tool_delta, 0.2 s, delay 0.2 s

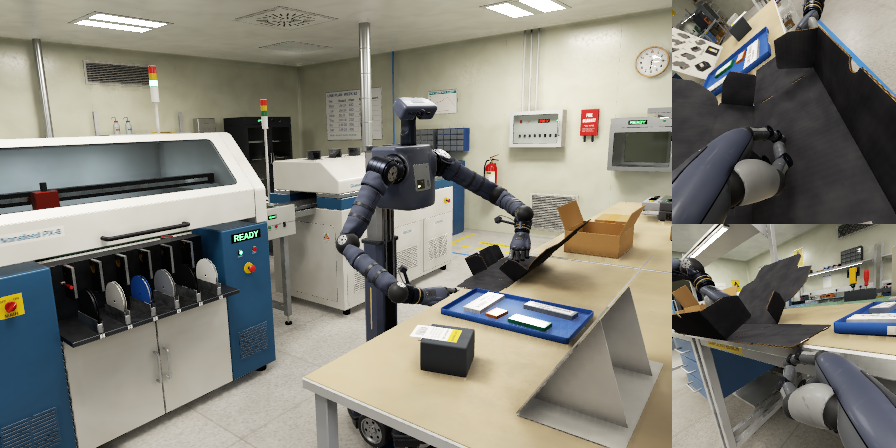R 386 638 1742, 50 60 62, 87 -35 -36, 0, tips 33 78 94, 28 110 121, 5 40 64, -10 37 58, -22 37 54. L 711 567 1931, 1 100 2, 46 -2 89, 0, tips 33 -78 94, 29 -110 121, 5 -40 64, -10 -37 59, -22 -37 55. Base. Camera 1428, -1 19 98, 100 3 0

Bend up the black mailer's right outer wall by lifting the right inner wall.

R528533471507491482500t500500500i500500500m500500500r500500500l500500500 L500502508496500500500t500500501i498506502m500500500r500500500l500500500 B500500500
